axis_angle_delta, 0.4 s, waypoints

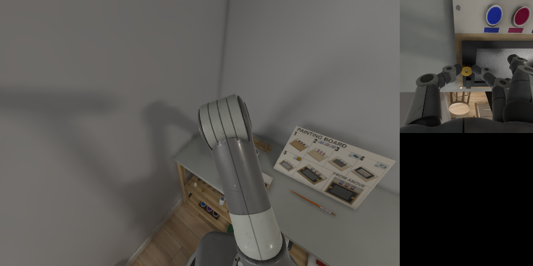R 523 38 47, 0 -2 -100, -54 -84 2, 20, tips 0 -22 174, 30 98 175, 0 22 177, -30 106 171. Base. Camera 23 166 807, 73 9 -68, 12 -99 0

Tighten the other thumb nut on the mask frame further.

position: -0.2 0.2 0.0; rotation: -0.01 0.02 1.00 14.2; gripper: 2.1; thumb: 0.0 0.0 0.0; index: 0.0 0.1 0.0; middle: 0.0 -0.1 -0.1; ring: 0.0 0.1 -0.1
base: 0.0 0.0 0.0
